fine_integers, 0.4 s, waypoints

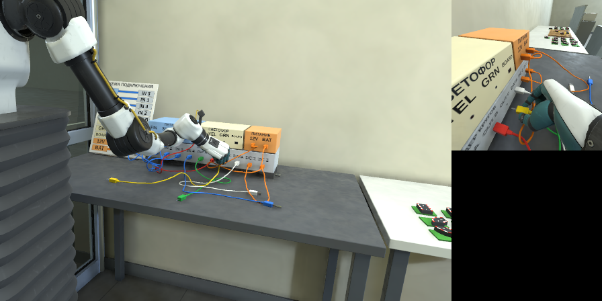R 529 -527 67, 57 -10 -81, -18 -98 0, 5, tips 15 31 124, 16 57 126, 6 46 62, -10 43 55, -22 42 50. Base. Camera -688 -626 395, 97 7 -23, 8 -99 6
52940,-52730,6717,29281,-2622,9367,515,1520,3095,12440,1629,5660,12594,648,4561,6216,-987,4293,5541,-2200,4172,5033,0,0,0

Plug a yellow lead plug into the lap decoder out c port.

52950,-52944,6703,29282,-2625,9363,0,1670,4445,12080,1850,4193,12065,644,4565,6213,-1014,4223,5597,-2170,4172,5023,-20,9,-4
